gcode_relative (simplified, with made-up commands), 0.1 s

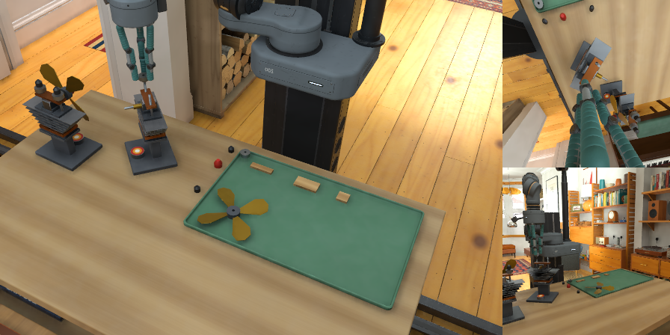R 395 -248 236, 0 1 -100, 88 48 0, 25. Base. Camera 1233 449 899, -67 -32 -67, -45 89 3

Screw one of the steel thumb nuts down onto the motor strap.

G91 G1 X-0.1 Y0.1 Z-2.5 A0.0 B0.0 C0.0 S19.2
